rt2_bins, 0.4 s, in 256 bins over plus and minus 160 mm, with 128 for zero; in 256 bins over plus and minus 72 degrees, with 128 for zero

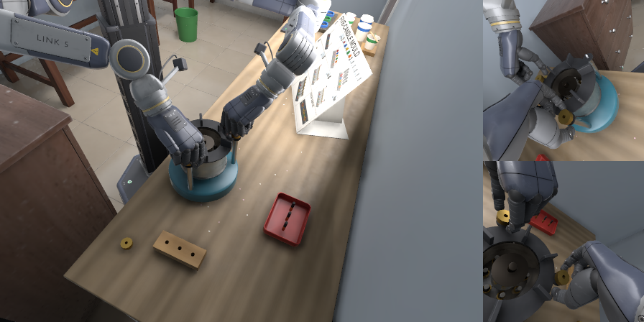R 478 -71 168, 0 -1 -100, 93 38 -1, 19, tips 15 23 125, 15 70 125, 7 44 70, -10 40 61, -22 40 55. L 459 78 169, 0 1 -100, 14 99 1, 18, tips 14 -24 124, 15 -70 125, 7 -44 68, -10 -40 60, -22 -40 54. Base. Camera 847 -221 649, -48 41 -77, 55 83 10

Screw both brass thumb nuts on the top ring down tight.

0 128 128 128 128 128 177 205 128 128 128 128 128 128 127 128 129 128 128 130 128 127 129 128 128 129 128 129 177 204 128 128 128 128 128 128 128 129 130 128 128 129 127 128 129 128 128 128
